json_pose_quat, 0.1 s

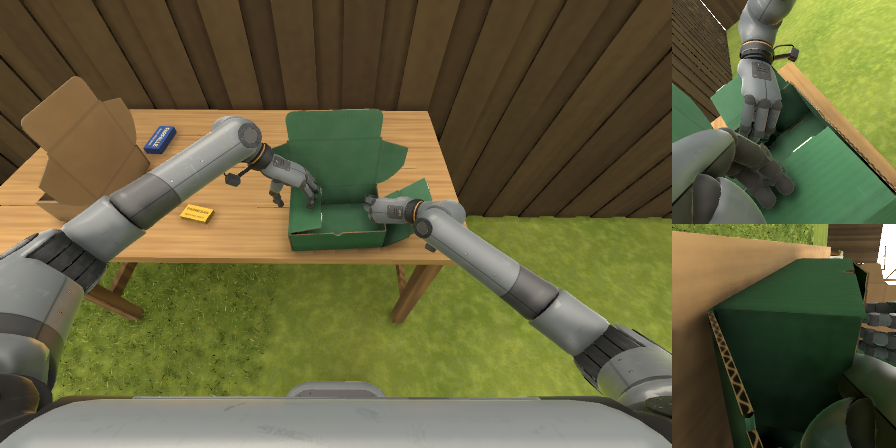R 616 -119 40, 78 10 -61, -10 99 5, 0, tips 17 40 122, 24 55 124, 6 56 124, -13 57 120. L 575 110 112, -1 0 -100, -4 100 0, 57, tips 17 -10 124, 27 -84 125, 6 -84 125, -16 -84 121. Base. Head 0 54. Camera 121 2 643, 59 0 -81, 0 -100 0
{"right": {"position": [0.616, -0.119, 0.040], "rotation": [0.439, -0.033, 0.897, 0.042], "gripper": 0.000, "thumb": [0.017, 0.040, 0.122], "index": [0.024, 0.055, 0.124], "middle": [0.006, 0.056, 0.124], "ring": [-0.013, 0.057, 0.120]}, "left": {"position": [0.575, 0.110, 0.112], "rotation": [0.005, 0.022, -1.000, 0.000], "gripper": 0.057, "thumb": [0.017, -0.010, 0.124], "index": [0.027, -0.084, 0.125], "middle": [0.006, -0.084, 0.125], "ring": [-0.016, -0.084, 0.121]}, "base": [0.000, 0.000, 0.000], "head": [0.002, 0.947]}

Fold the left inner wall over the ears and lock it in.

{"right": {"position": [0.615, -0.121, 0.032], "rotation": [0.447, -0.037, 0.893, 0.044], "thumb": [0.018, 0.048, 0.120], "index": [0.023, 0.048, 0.121], "middle": [0.006, 0.055, 0.123], "ring": [-0.014, 0.058, 0.120]}, "left": {"position": [0.576, 0.109, 0.102], "rotation": [0.006, 0.022, -1.000, -0.001], "gripper": 0.058, "middle": [0.006, -0.086, 0.125]}, "head": [-0.001, 0.946]}
